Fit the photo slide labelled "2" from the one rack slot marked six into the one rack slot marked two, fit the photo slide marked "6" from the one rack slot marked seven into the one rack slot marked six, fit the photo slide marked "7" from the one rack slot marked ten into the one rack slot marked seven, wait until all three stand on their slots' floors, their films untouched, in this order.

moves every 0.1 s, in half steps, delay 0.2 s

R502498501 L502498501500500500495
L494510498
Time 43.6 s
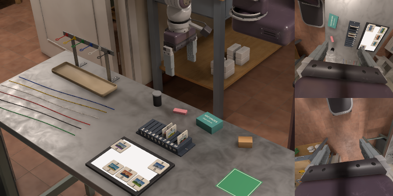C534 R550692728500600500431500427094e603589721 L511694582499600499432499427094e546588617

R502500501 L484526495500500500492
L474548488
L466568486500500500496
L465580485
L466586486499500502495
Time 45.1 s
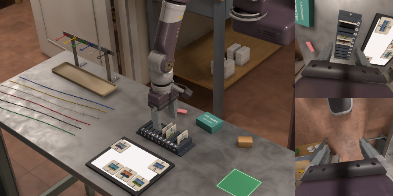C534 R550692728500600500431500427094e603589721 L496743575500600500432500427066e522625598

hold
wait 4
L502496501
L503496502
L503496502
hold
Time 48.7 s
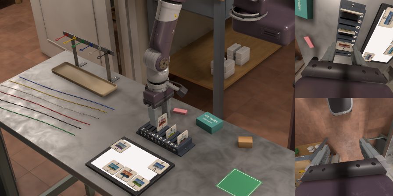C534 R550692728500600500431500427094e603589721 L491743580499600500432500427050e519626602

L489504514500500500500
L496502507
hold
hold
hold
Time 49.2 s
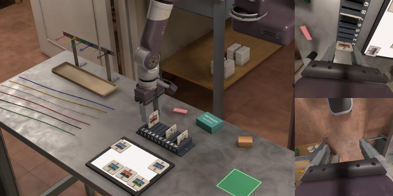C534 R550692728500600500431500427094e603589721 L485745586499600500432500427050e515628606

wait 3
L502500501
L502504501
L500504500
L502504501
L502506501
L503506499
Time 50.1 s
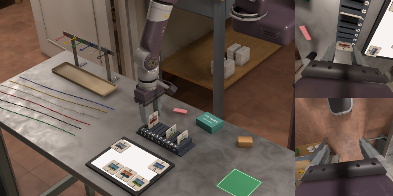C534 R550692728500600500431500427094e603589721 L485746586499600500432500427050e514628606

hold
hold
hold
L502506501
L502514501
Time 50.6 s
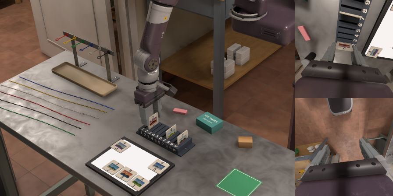C534 R550692728500600500431500427094e603589721 L485747586499600500432500427050e514630605

L502516501
L502514501
L502508501
L503502499500500500516
hold
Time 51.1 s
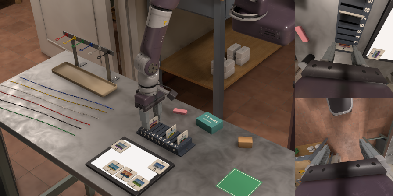C534 R550692728500600500432500427094e603589721 L485751586499600500432500427050e513632605

hold
hold
L504498500
L518494487
L534492472
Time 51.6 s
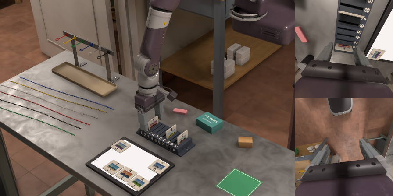C534 R550692728500600500432500427094e603589721 L485751586499600500432500427066e513633605

L551494454
L560496443
L556500450
L543502463
L525502480
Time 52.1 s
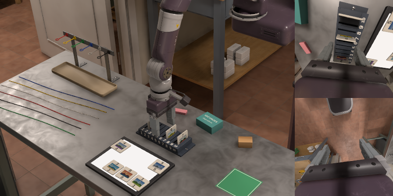C534 R550692728500600500431500427094e603589721 L496750576499600500432500427066e519632598

L511500490
L504498498
hold
hold
L502498501499500502480
hold
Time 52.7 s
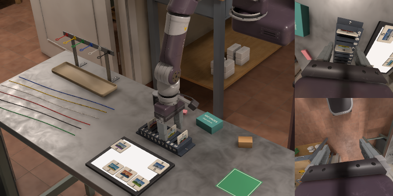C534 R550692728500600500432500427094e603589721 L500751571500600500432500427066e523632594

hold
hold
L502496501
L502488501
L502478501
L502472501
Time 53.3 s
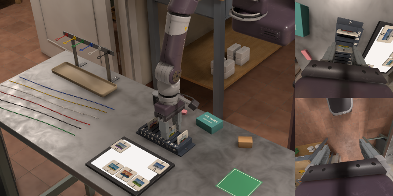C534 R550692728500600500432500427094e603589721 L501751571499600500432499427050e523632594

L502468501
L500474504
L496486507
L492494509
L491500511
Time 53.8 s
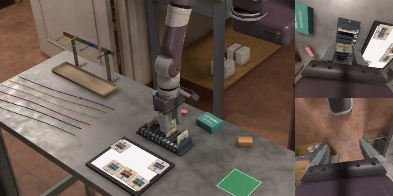C534 R550692728500600500431500427094e603589721 L500744572499600500432499427050e524626596

L491502511
L493504507
L497502505
L501500503
hold
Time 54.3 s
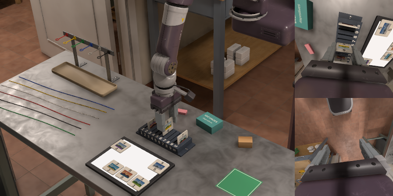C534 R550692728500600500432500427094e603589721 L498745574499600500432499427050e523627597

hold
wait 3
L502504501
L502508501
L502508501
L502506501
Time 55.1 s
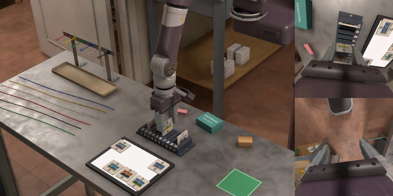C534 R550692728500600500431500427094e603589721 L498746574499600500432499427050e522627597

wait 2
L502498501
hold
L502500501
L502506501
L502514501
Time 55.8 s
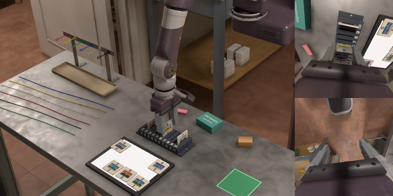C534 R550692728500600500431500427094e603589721 L498747574499600500432499427050e522629597

L502516501
L502514501
L502508501
L502502501500500500516
hold
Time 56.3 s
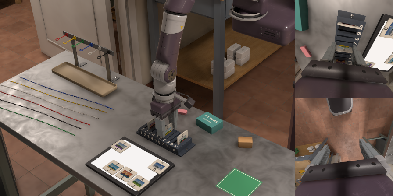C534 R550692728500600500431500427094e603589721 L497751574499600500432499427050e521632596

hold
hold
L504498500
L515494491
L527492477
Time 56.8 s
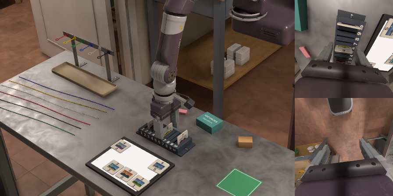C534 R550692728500600500432500427094e603589721 L497751574499600500432499427066e521632596

L540492464
L550496456
L545500460
L534502469
L521500482
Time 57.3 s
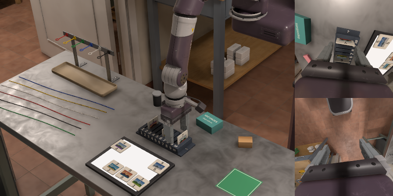C534 R550692728500600500431500427094e603589721 L507751566499600500432499427066e527631591

hold
L503498499
hold
hold
hold
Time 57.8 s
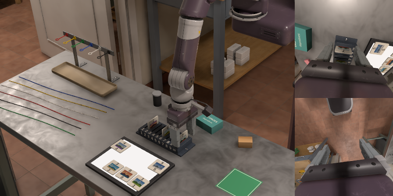C534 R550692728500600500431500427094e603589721 L510751562499600500432499427066e530632588

L501498503500500500480
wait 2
L502498501
L502494501
L502484501
L502474501
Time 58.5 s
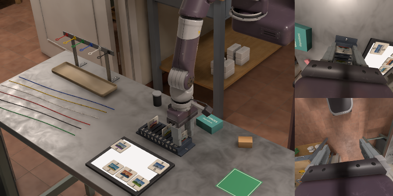C534 R550692728500600500431500427094e603589721 L510751563499600500432499427050e530632588

L502468501
L501470503
L496478507
L485486516
L475492524
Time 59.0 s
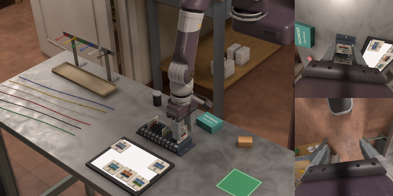C534 R551692728500600500431500427094e603589721 L510745563499600500432499427050e531627590

L471498531
L472504529
L478506524
L488506516
L495504508
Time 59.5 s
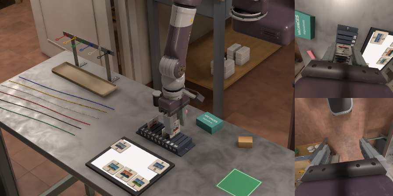C534 R550692728500600500432500427094e603589721 L504744568499600500432499427050e527626594

hold
hold
L502498501
hold
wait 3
L502502501501500503500
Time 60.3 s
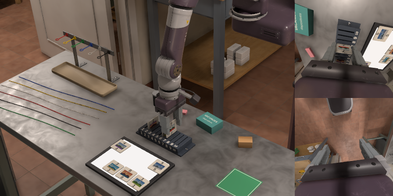C534 R550692728500600500431500427094e603589721 L501745571499600500432499427050e525627595

L502504501502500504500
L502506501
L502504501
L502502501
hold
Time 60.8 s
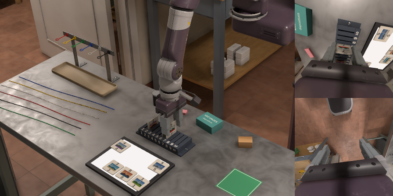C534 R550692728500600500431500427094e603589721 L501747571498600501432499427050e525628594

hold
L502506501
L502514501
L502516501
L500514500
L502508501
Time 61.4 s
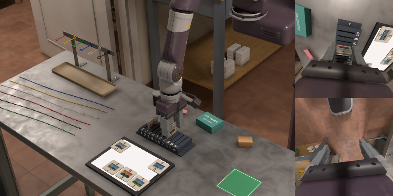C534 R550692728500600500431500427094e603589721 L501749571498600501432499427050e525630594

L502502501500500500516
L502500501
hold
hold
L502494501
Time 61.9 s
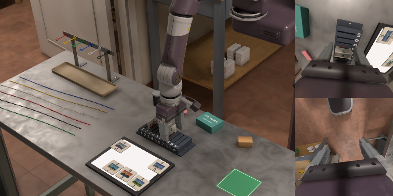C534 R550692728500600500431500427094e603589721 L501751571498600501432499427066e524632593

L502480501
L502462501
L502438501
L503420499
L504410500
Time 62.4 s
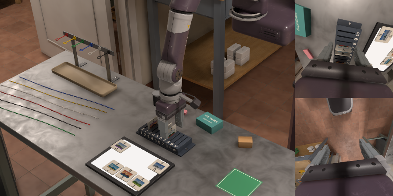C534 R550692728500600500431500427094e603589721 L501747571498600501432499427066e525629594

L503412502
L502430501
L502452501
L500476500
L502492501
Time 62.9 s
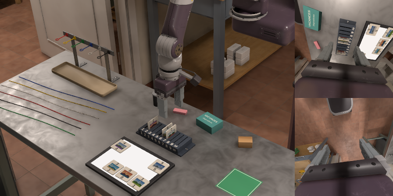C534 R551692728500600500431500427094e603589721 L502726571497600501432499427066e531613600

hold
hold
hold
hold
hold
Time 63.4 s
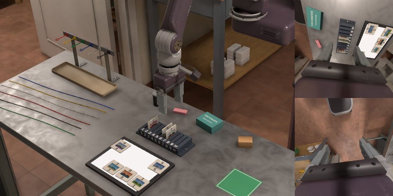C534 R550692728500600500432500427094e603589721 L502724571498600501432499427066e531611600

hold
hold
hold
hold
hold
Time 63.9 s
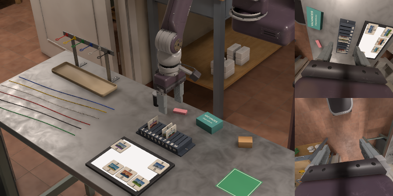C534 R550692728500600500431500427094e603589721 L502724571498600501432499427066e531611600

hold
hold
hold
hold
hold
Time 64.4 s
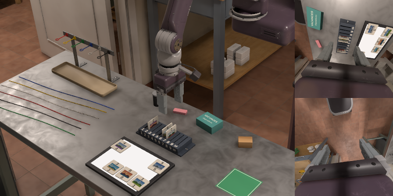C534 R550692728500600500431500427094e603589721 L502724571498600501432499427066e531611600

hold
hold
hold
hold
hold
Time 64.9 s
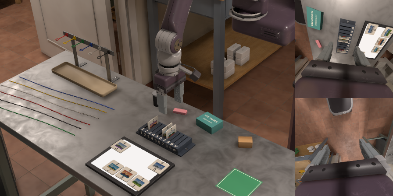C534 R550692728500600500431500427094e603589721 L502724571498600501432499427066e531611600

done
